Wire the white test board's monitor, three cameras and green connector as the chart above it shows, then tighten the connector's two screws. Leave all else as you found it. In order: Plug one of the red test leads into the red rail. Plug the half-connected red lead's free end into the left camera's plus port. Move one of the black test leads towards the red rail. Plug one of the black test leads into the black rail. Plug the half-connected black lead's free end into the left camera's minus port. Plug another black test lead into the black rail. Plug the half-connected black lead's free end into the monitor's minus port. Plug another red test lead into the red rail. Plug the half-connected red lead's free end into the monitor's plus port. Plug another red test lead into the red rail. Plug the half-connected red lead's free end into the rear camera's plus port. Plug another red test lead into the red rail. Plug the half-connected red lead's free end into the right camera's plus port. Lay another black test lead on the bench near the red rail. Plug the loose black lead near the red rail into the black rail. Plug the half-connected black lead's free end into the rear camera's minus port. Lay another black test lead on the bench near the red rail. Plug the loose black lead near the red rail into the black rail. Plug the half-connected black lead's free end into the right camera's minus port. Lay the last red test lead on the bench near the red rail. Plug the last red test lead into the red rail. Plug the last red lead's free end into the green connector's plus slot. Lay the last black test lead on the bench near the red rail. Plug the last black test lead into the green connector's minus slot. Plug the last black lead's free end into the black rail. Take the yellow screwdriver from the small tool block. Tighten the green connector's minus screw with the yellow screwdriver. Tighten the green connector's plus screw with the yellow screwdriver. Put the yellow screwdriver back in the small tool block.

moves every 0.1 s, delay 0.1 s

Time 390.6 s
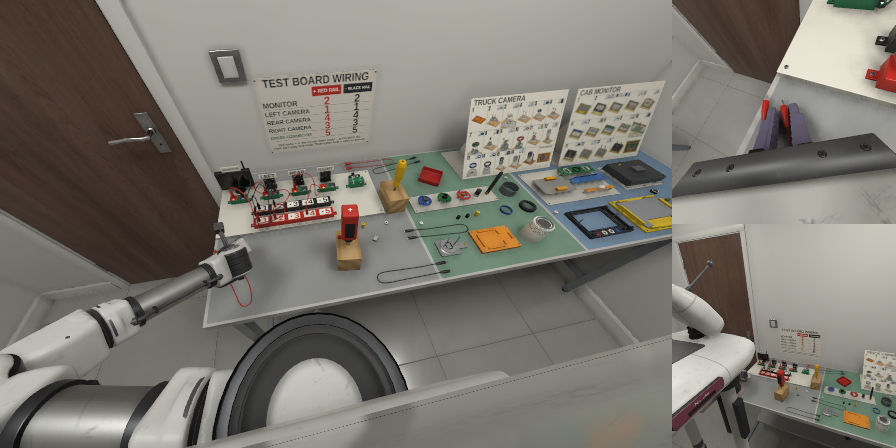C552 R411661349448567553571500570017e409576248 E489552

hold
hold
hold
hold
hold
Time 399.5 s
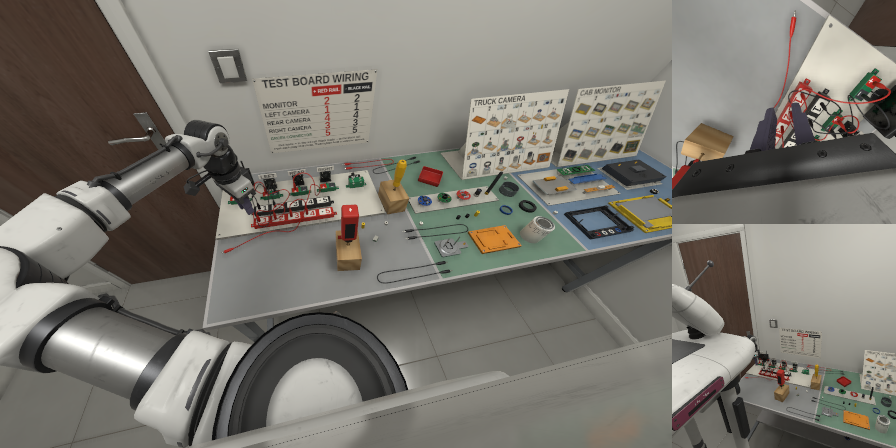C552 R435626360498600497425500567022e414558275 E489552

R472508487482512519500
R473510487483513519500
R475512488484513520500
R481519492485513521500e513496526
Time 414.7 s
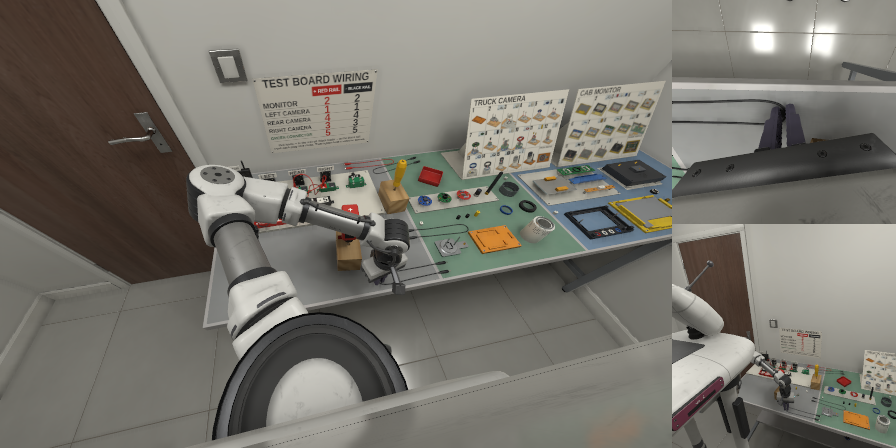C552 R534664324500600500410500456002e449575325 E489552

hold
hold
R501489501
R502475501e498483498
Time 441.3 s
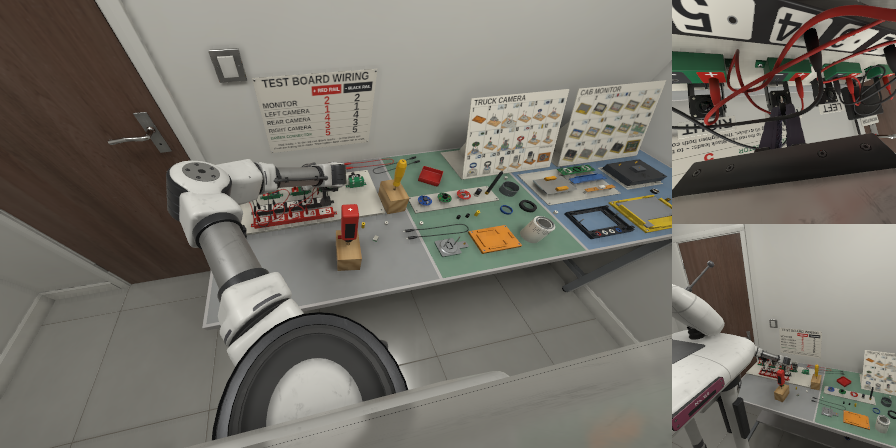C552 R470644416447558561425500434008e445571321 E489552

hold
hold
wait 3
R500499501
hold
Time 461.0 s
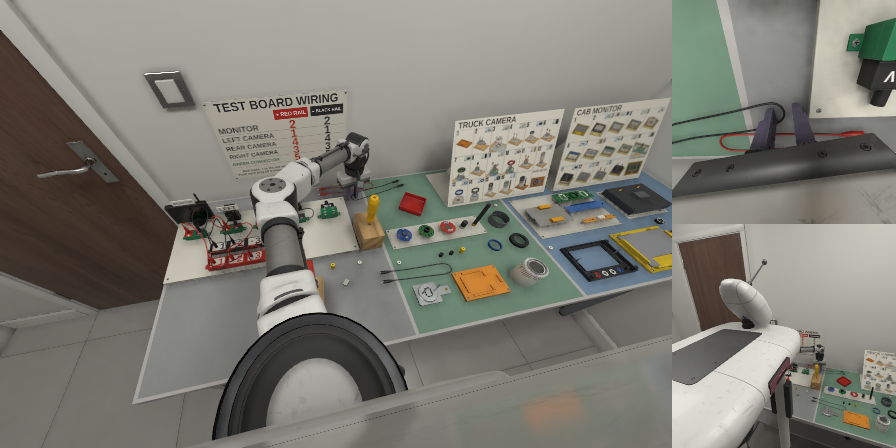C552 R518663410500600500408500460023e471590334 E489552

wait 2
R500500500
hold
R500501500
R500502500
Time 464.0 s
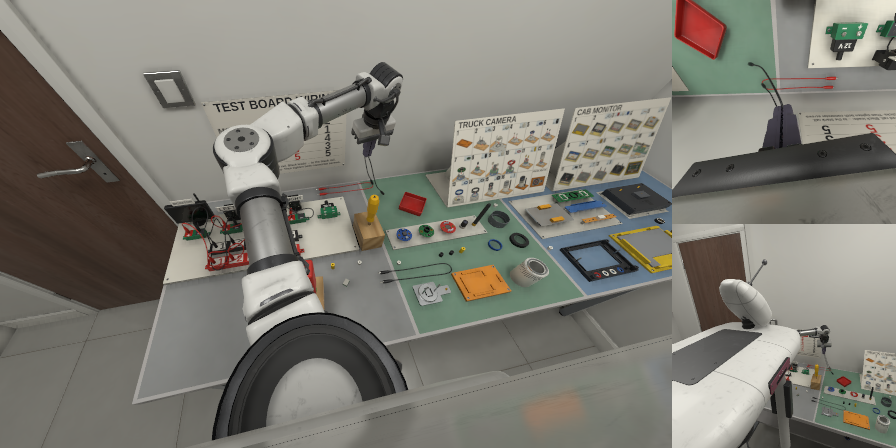C552 R527609408495597523408505461001e466562332 E489552

R496451492507500502500e491473488
R492451490507500502500e489473486
R488452488507500501500e487475485
R482455486506500501500e482478482
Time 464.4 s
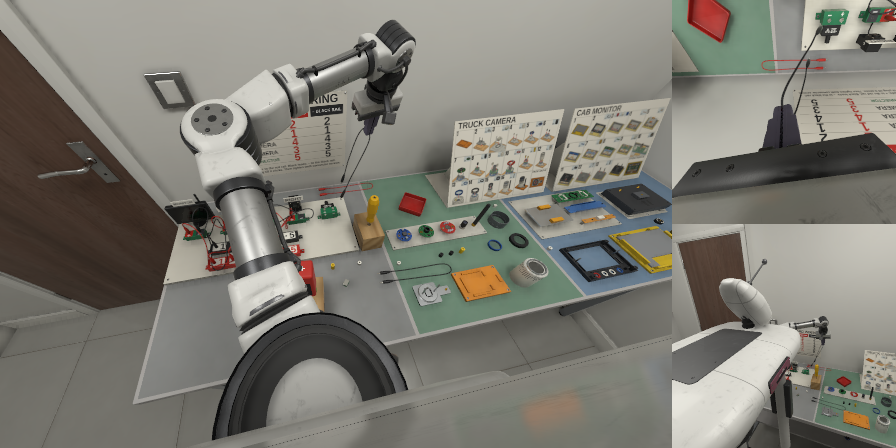C552 R525588404493594535408507461001e462550327 E489552

R477460483505500501500e479488483
R471466479503500501500e474498483
R466471477502500501500
R462477475
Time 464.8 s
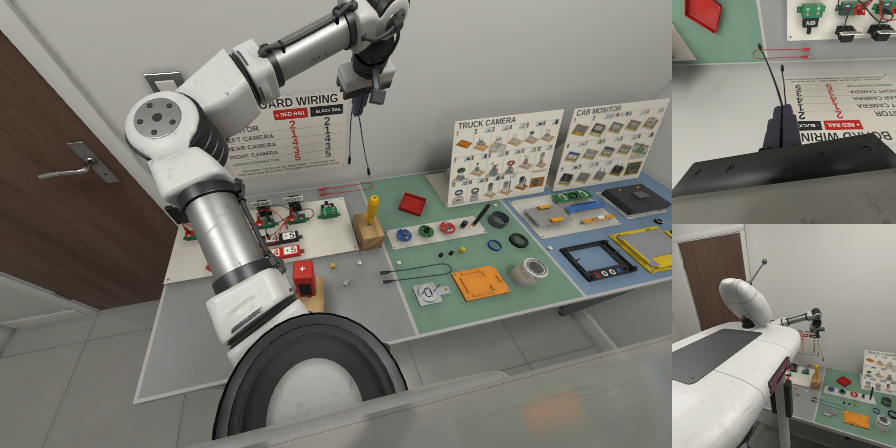C552 R512570394492591541408509462001e449544317 E489552

R460482473
R460486472e469499470
R460489471499499500500e470500468
R460492469498499499500e471503467
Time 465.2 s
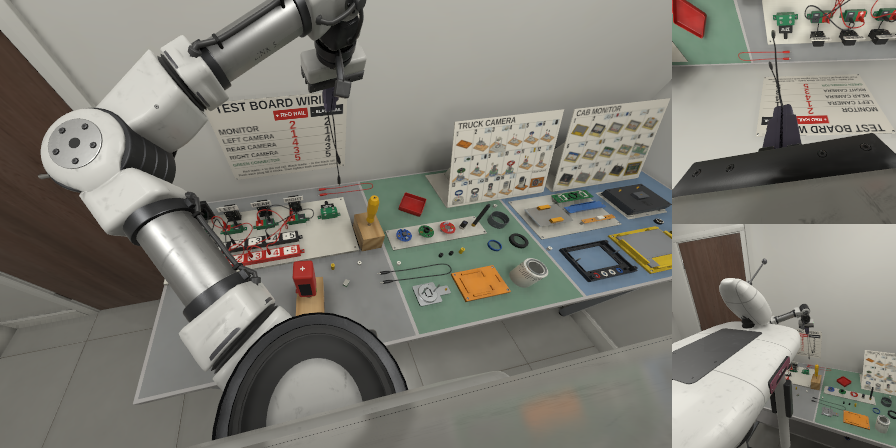C552 R497563383491590542408509462001e438543307 E489552

R460495468e472501462
R460498467498500500500e474501459
R461500467498500500500e476507461
R462501466498500500500e477512463
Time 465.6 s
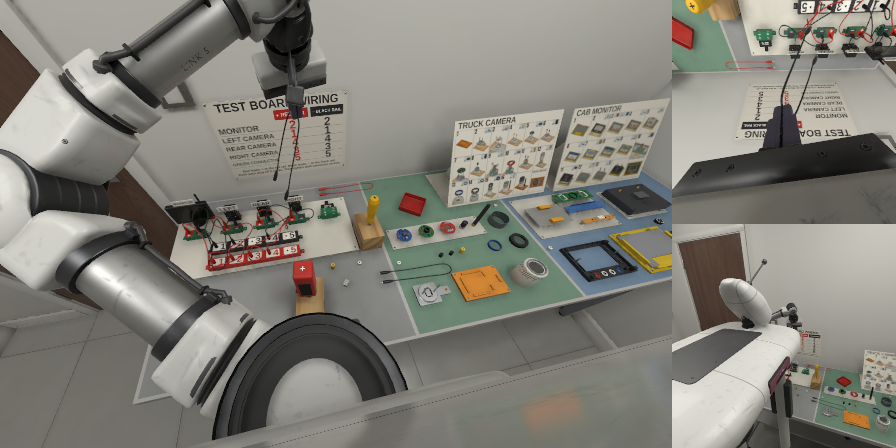C552 R478561367492591540408508462001e423545286 E489552

R462502466498500499500e479514462
R462502466497500499500e482509457
R461502466e486506454
R462502466498500500500e490499448
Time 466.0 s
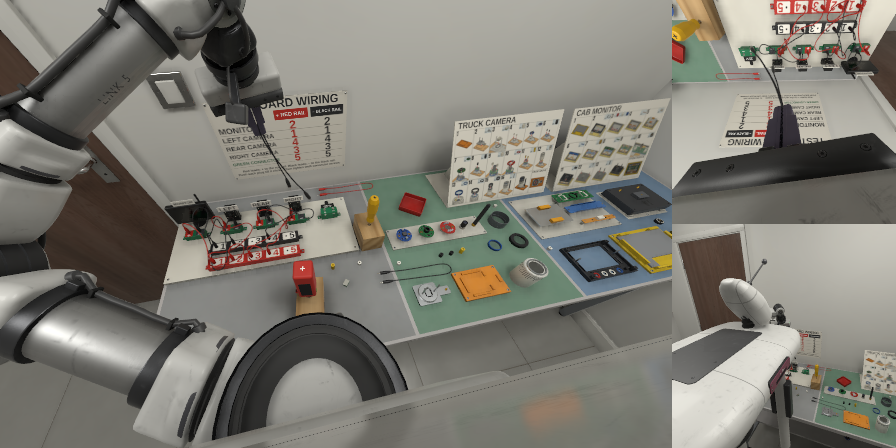C552 R463562354492592538408508462001e417549273 E489552

R462503465498500500500e492503449
R462503465498500500500e494509454
R462505466498500499500e498506450
R464508466497500499500e501505451
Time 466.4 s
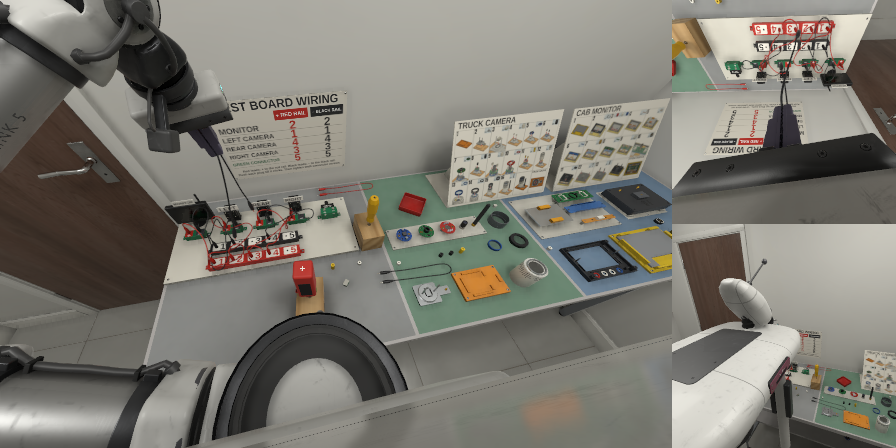C552 R446563339493593536408508462001e413551251 E489552

R464510465497499500500e504506453
R465514466497499500500e506507454
R466516466497499499500e506513459
R467519466497499499500e505520465
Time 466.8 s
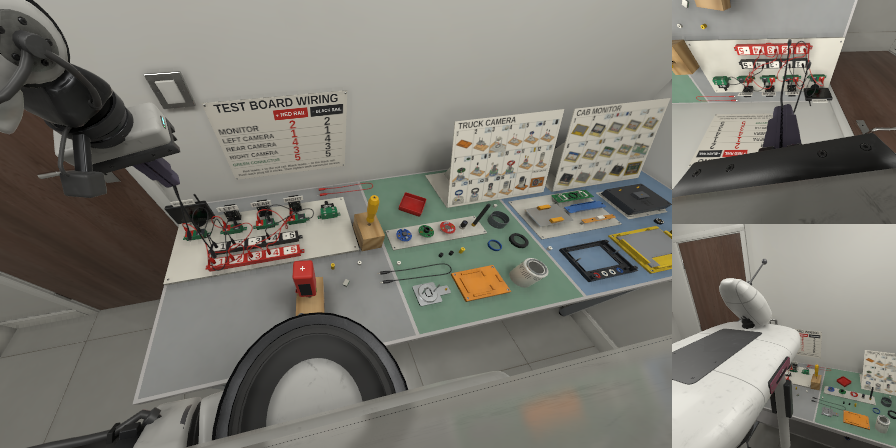C552 R431568324493595532408507461001e414554230 E489552

R468522467497499500500e509515464
R469524467496499500500e513507463
R469524467496499499500e513509467
R469524467497498499500
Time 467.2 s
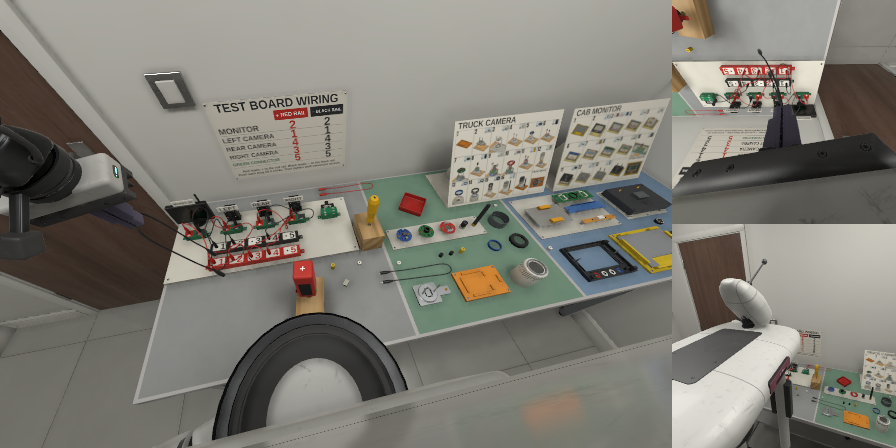C552 R417578309494596527409506459001e418560213 E489552

R469525468497498499500
R470525468497499499500
R472526468496499500500e507527485
R479532475495499500500
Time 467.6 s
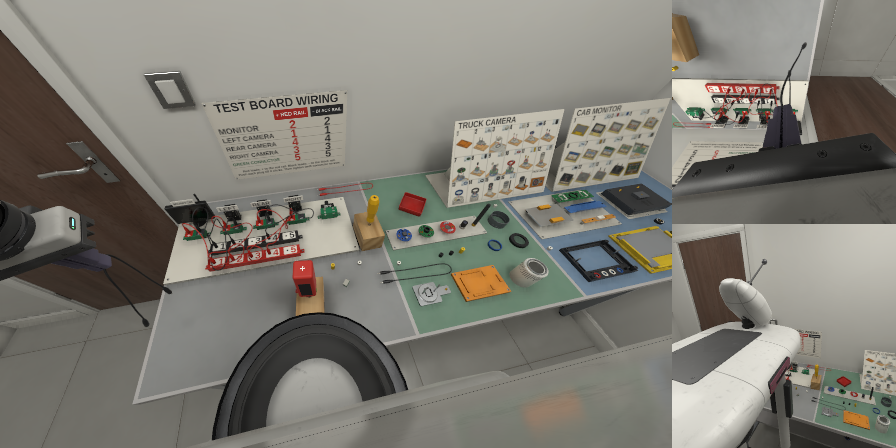C552 R403589295496597523410506457001e422569202 E489552

R489538484495499499500
R504540496495499499500e499533504
R517539506495500499500e497524507
R527535514495500499500e498496502
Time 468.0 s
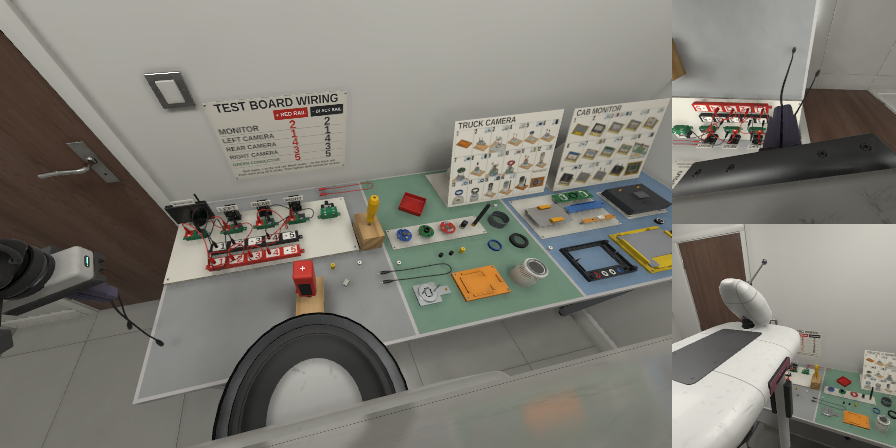C552 R401605290497599516410505456001e424582200 E489552

R534531516496500500500e498484501
R538528518497500500500e494495508
R539527519498500499500e491505516
R539527520498500499500e489509520
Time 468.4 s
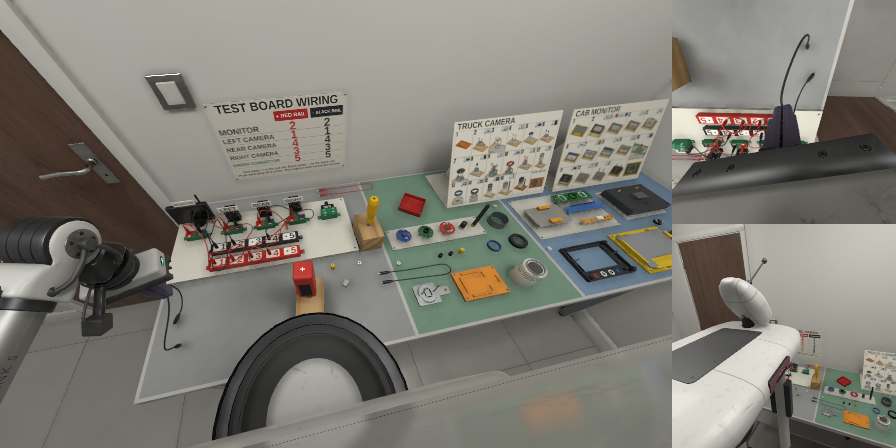C552 R416619297497599510411502455001e422581202 E489552

R539527519498500499500e489508522
R537530518497500499500e488509525
R535532517497500499500
R533535516497501499500
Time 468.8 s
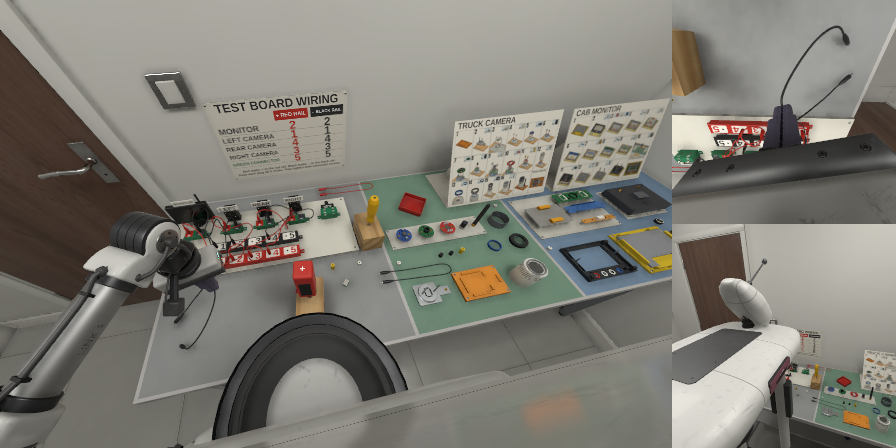C552 R432632305498600506411501455001e417584212 E489552

R532536515497501499500
R530537514498500499500
R528537513498500499500
R523534511498500499500e497515524
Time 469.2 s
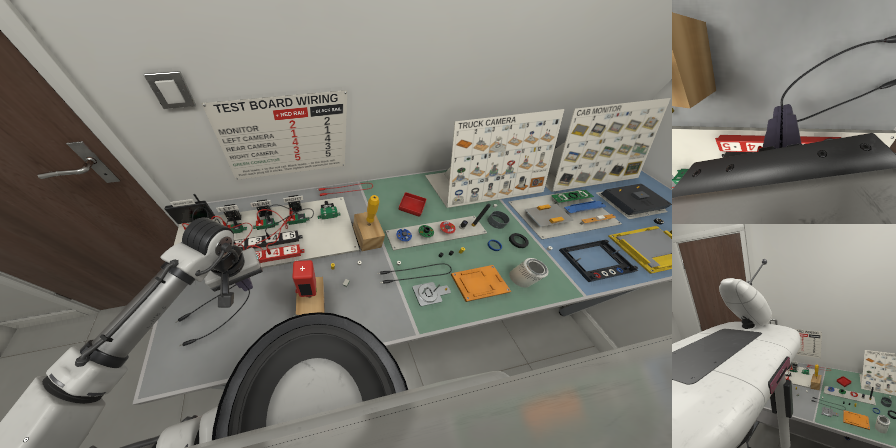C552 R446648312499600502411500455001e414592225 E489552

R517530508
R511525505
R507520504500500500500
R504513502
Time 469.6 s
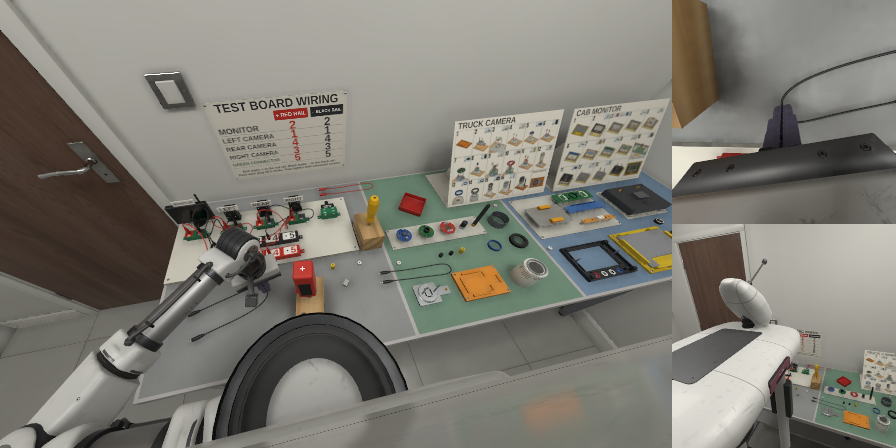C552 R452661315500600500411500455001e413599233 E489552

R501506500
R500502500
hold
hold
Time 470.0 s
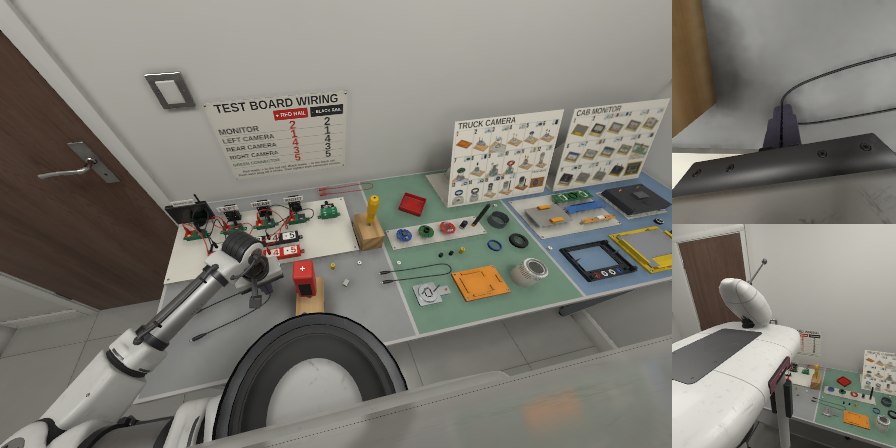C552 R453664316500600500411500455001e414601234 E489552

hold
R500500500500500500521
hold
hold
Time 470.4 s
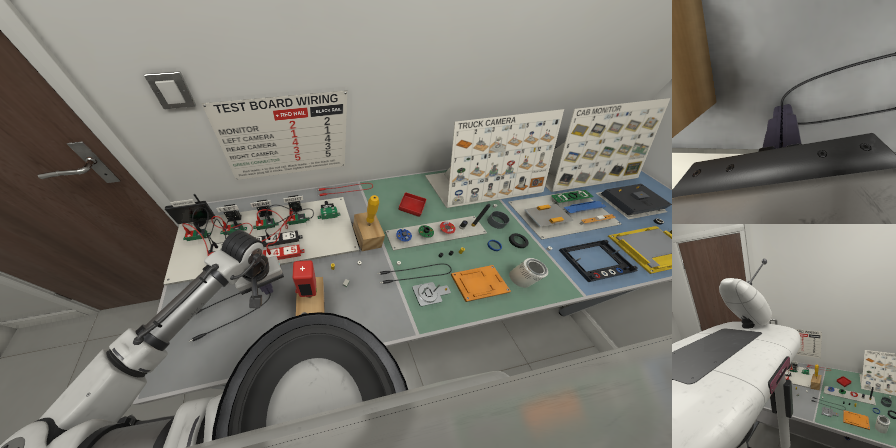C552 R453664316500600500411500455001e414601234 E489552

hold
hold
hold
hold
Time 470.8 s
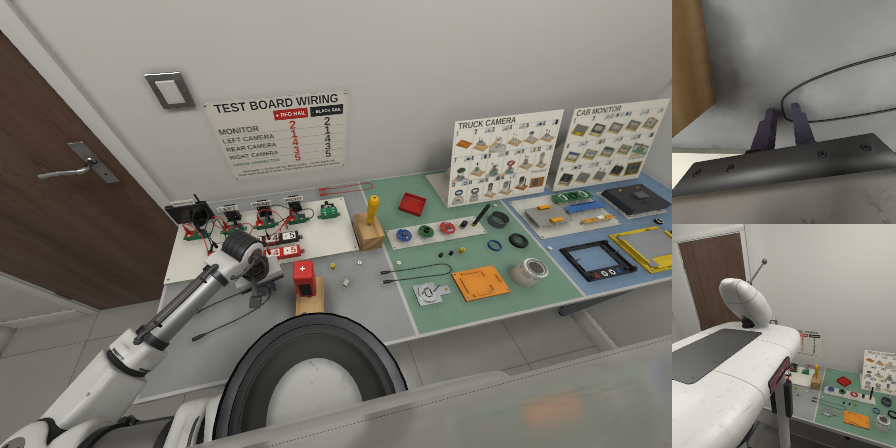C552 R453664316500600500411500455022e414601234 E489552

hold
R500487500
R500474500
R499462499499501500500
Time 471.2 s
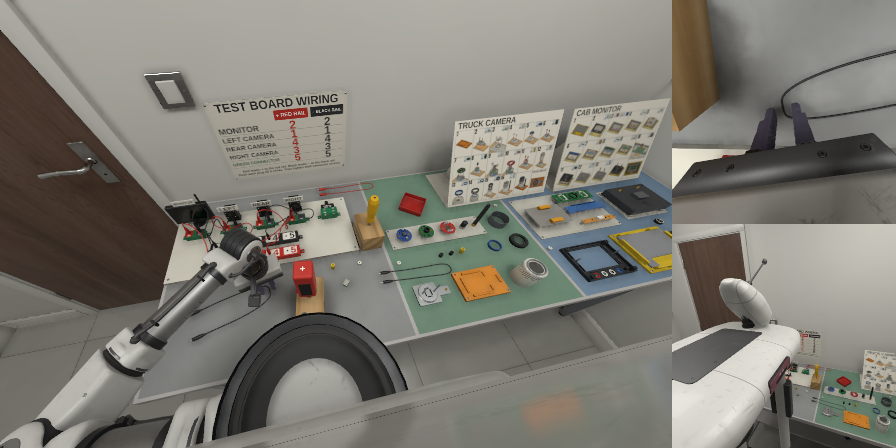C552 R453660316500600500411500455022e413600234 E489552

R496456499498504499500
R488468496493513497500
R481484494489521496500
R478493493487525497500e495476512
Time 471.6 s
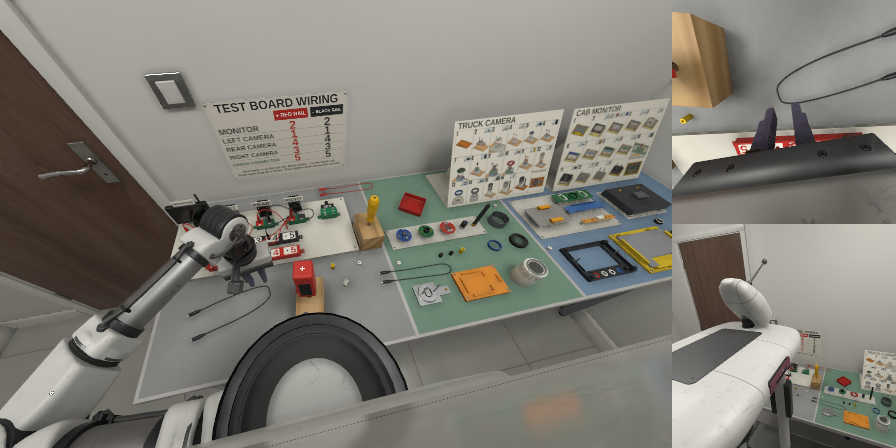C552 R449645314502600493405500468022e411592236 E489552

R478496492486525498500e494462516
R477498492486525499500e495462517
R477498493487525501500e498461521
R477499493487525502500e500464522
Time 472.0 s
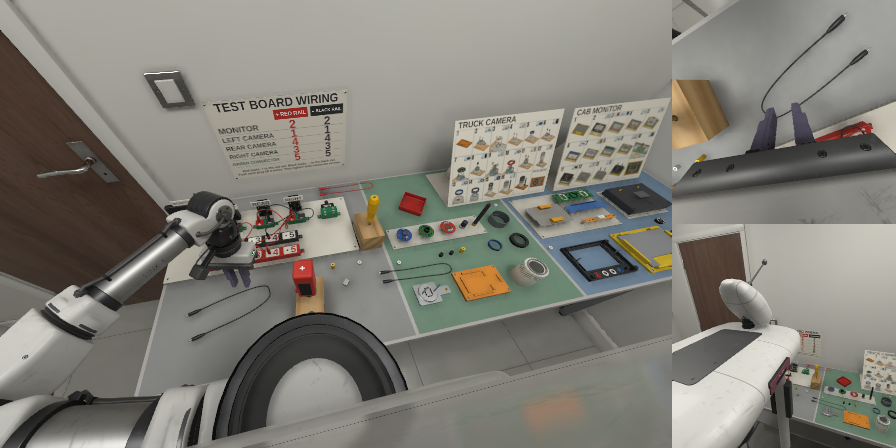C552 R440642311499596473400500505022e409578242 E489552

R477500492487525503500e503463525
R478502492487525504500e503473522
R478502493488525506500e503482520
R478504493488525507500
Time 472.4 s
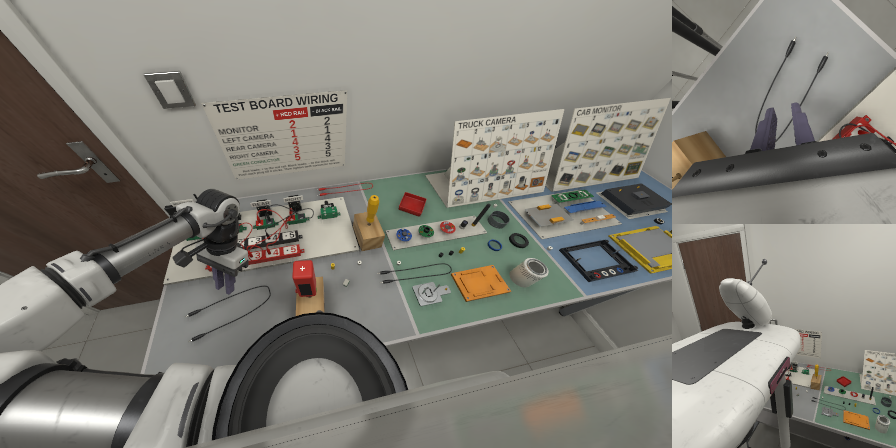C552 R430643308481589458409500542022e410564252 E489552

R478504493489525508500
R478505494490525509500
R479506494491525510500
R481507494492524510500
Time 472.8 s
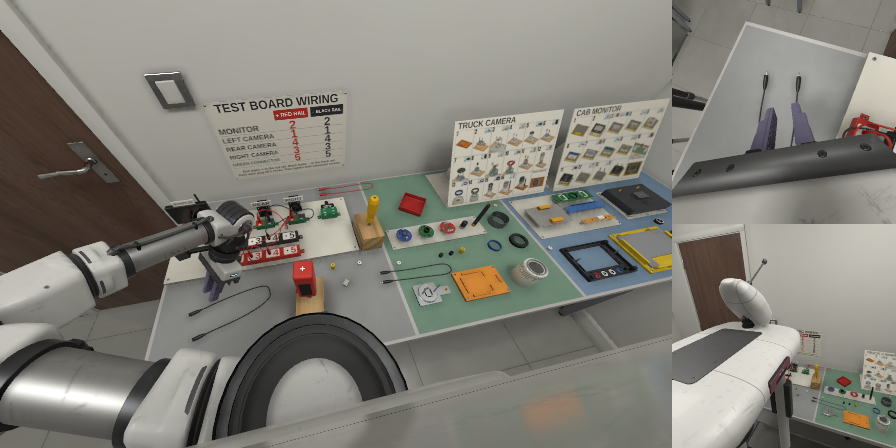C552 R420646305454577457432500573022e411560258 E489552

R483507495494521509500
R488511496496514506500
R493515498498508504500
R497511500499504502500
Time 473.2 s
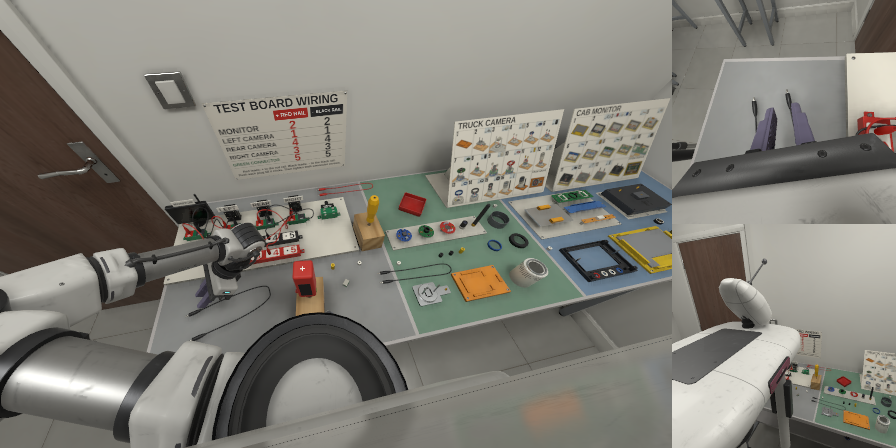C552 R414650303435568466453500588022e411558261 E489552

hold
hold
hold
R493504497500499500500e500498498
R485509494500498500500
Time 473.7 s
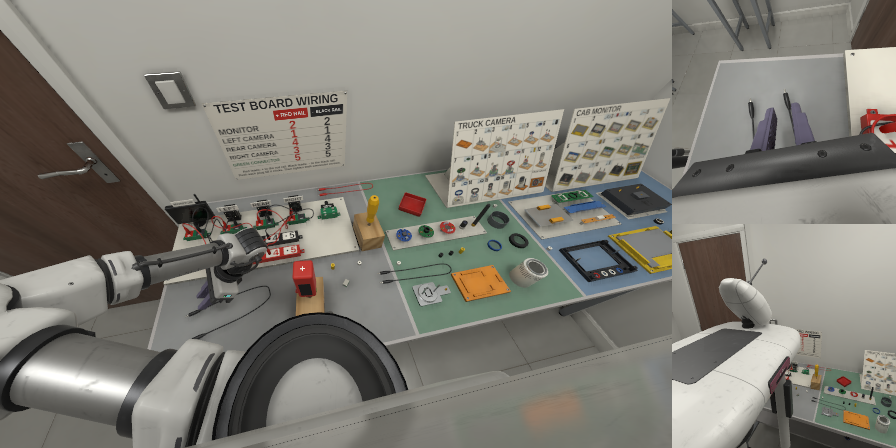C552 R413652303433567467455500590022e411560262 E489552

R481513492500497500500
R480516492500497500500
R486517494
R493515496
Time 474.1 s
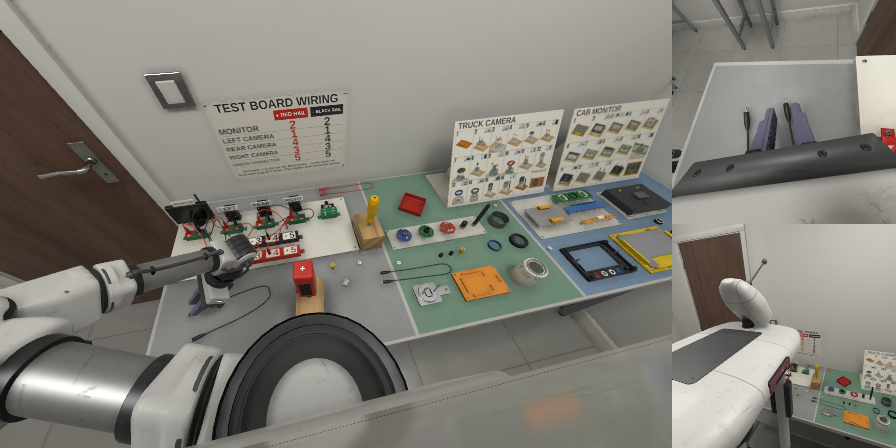C552 R406657300435567464452500588022e411562259 E489552

R497510498
R499506500
R500504501
R501504500
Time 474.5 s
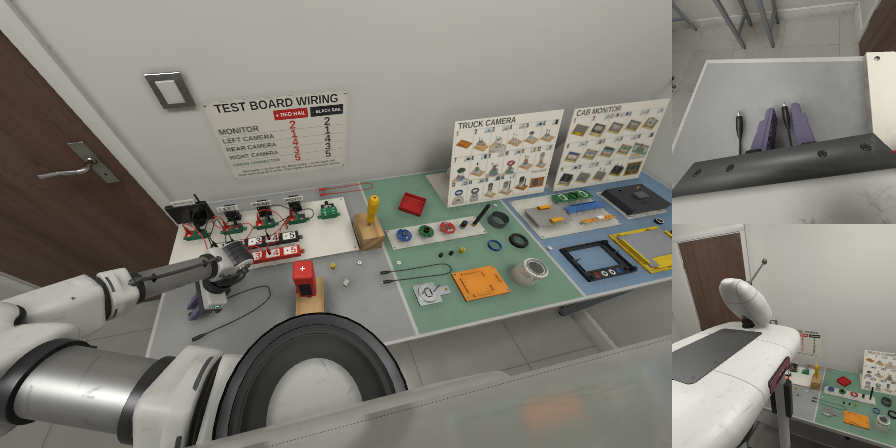C552 R404662299435567464452500588022e410565259 E489552

hold
hold
R500501500
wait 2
R500500500500499499478
hold
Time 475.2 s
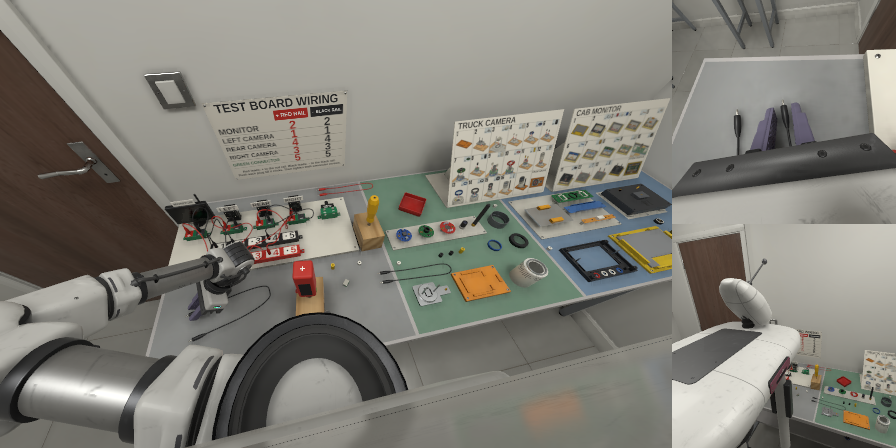C552 R404663299434566464452500588022e410566259 E489552

R500500500500500500500
hold
hold
hold
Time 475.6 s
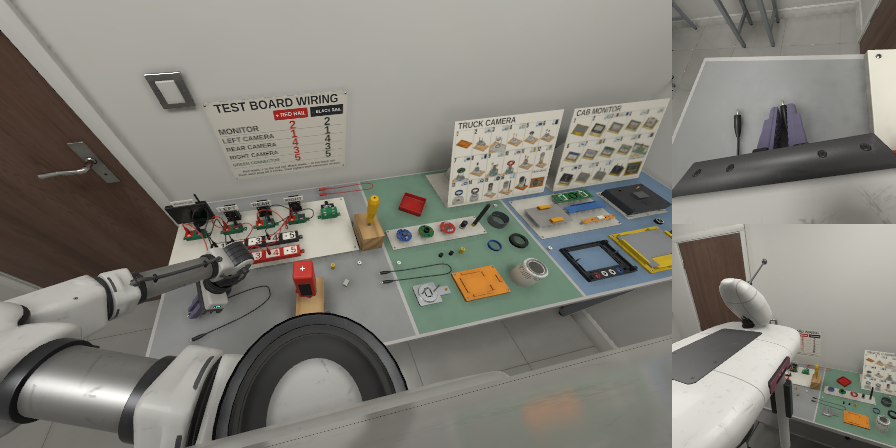C552 R404663299435567464451500587009e410566259 E489552

hold
hold
R500489500
R500476500501499498500
R500464500504495493500
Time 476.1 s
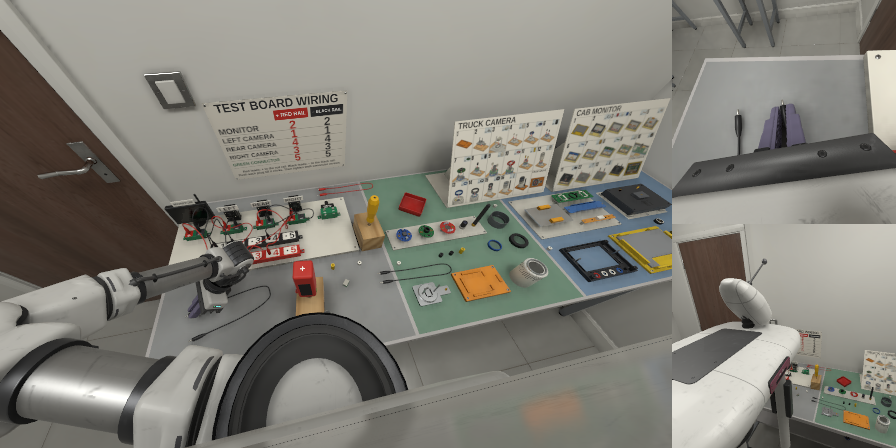C552 R404661299435567464451500587008e410564259 E489552

R501457502507491489500e506466468
R504458507510488485500e507471467
R508465514513486483500e506483469
R513475523515486482500
